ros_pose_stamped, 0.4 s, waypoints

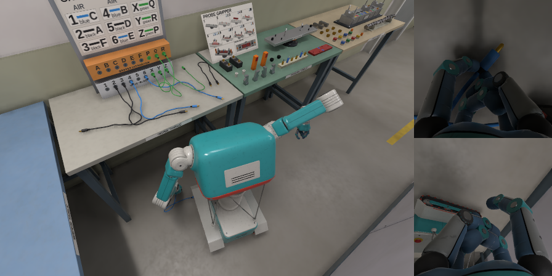R 164 -595 507, -28 -1 -96, -94 18 28, 0, tips 0 18 95, 15 0 123, 0 -16 66, -15 0 123. L 276 315 24, 25 -15 -96, 84 -45 30, 0, tips 0 -18 95, 15 0 122, 0 16 67, -2 0 119. Base. Camera -453 334 1597, 59 -21 -78, -32 -95 1
right_pose: {position: {x: 0.1636, y: -0.5949, z: 0.5073}, orientation: {x: 0.634, y: -0.760, z: -0.087, w: 0.114}}
right_gripper: {position: 0.0000}
right_thumb: {thumb_x: 0.0000, thumb_y: 0.0181, thumb_z: 0.0954}
right_index: {index_x: 0.0154, index_y: 0.0000, index_z: 0.1230}
right_middle: {middle_x: 0.0000, middle_y: -0.0163, middle_z: 0.0665}
right_ring: {ring_x: -0.0154, ring_y: 0.0000, ring_z: 0.1230}
left_pose: {position: {x: 0.2764, y: 0.3152, z: 0.0243}, orientation: {x: 0.849, y: 0.506, z: 0.071, w: 0.132}}
left_gripper: {position: 0.0000}
left_thumb: {thumb_x: 0.0000, thumb_y: -0.0179, thumb_z: 0.0953}
left_index: {index_x: 0.0148, index_y: 0.0000, index_z: 0.1223}
left_middle: {middle_x: 0.0000, middle_y: 0.0160, middle_z: 0.0668}
left_ring: {ring_x: -0.0021, ring_y: 0.0000, ring_z: 0.1192}
base: {forward: 0.0000, left: 0.0000, turn_left: 0.000}

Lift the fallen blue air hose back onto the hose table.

right_pose: {position: {x: 0.1636, y: -0.5948, z: 0.5071}, orientation: {x: 0.630, y: -0.763, z: -0.089, w: 0.115}}
right_thumb: {thumb_x: 0.0000, thumb_y: 0.0229, thumb_z: 0.0837}
right_index: {index_x: 0.0153, index_y: 0.0000, index_z: 0.1230}
right_middle: {middle_x: 0.0000, middle_y: -0.0160, middle_z: 0.0754}
right_ring: {ring_x: -0.0153, ring_y: 0.0000, ring_z: 0.1230}
left_pose: {position: {x: 0.3115, y: 0.3561, z: 0.0543}, orientation: {x: 0.805, y: 0.585, z: 0.053, w: 0.086}}
left_thumb: {thumb_x: 0.0000, thumb_y: -0.0238, thumb_z: 0.0848}
left_index: {index_x: 0.0040, index_y: 0.0000, index_z: 0.1176}
left_middle: {middle_x: 0.0000, middle_y: 0.0166, middle_z: 0.0759}
left_ring: {ring_x: 0.0098, ring_y: 0.0000, ring_z: 0.1103}
base: {forward: -0.0009, left: 0.0000, turn_left: 0.000}
